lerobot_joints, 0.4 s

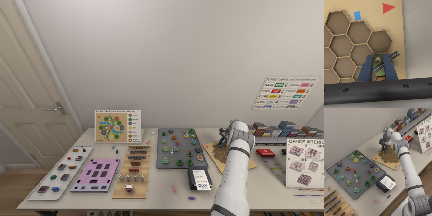R joints 34 71 45 12 77 -140, 659 -349 40, -6 29 -95, 98 20 0, 20. Torso joints 493. Base. Camera 14 150 770, 87 0 -50, 0 -100 0
{"j1.pos": 34.1, "j2.pos": 70.6, "j3.pos": 45.3, "j4.pos": 12.4, "j5.pos": 77.2, "j6.pos": -139.9, "grip.pos": 18, "t1.pos": 492.8, "forward.pos": 0.0, "left.pos": 0.0, "turn_left.pos": 0.0}

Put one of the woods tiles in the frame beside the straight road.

{"j1.pos": 32.8, "j2.pos": 67.6, "j3.pos": 45.9, "j4.pos": 13.8, "j5.pos": 78.3, "j6.pos": -133.1, "grip.pos": 29, "t1.pos": 492.8, "forward.pos": 0.0, "left.pos": 0.0, "turn_left.pos": 0.0}
